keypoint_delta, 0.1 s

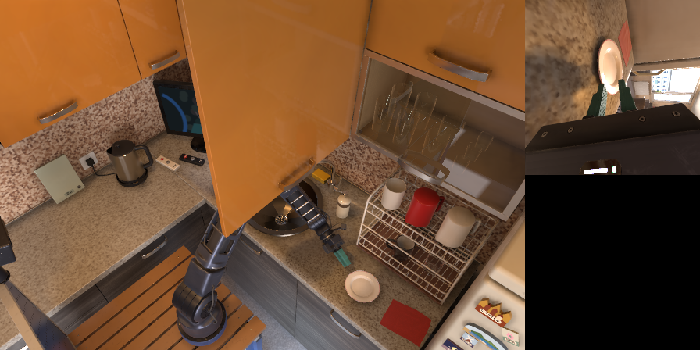R 300 1500 873, 53 39 -76, 22 -92 -32, 22. Camera 1555, -3 73 68, 100 4 0

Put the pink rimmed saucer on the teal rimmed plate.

R503506496
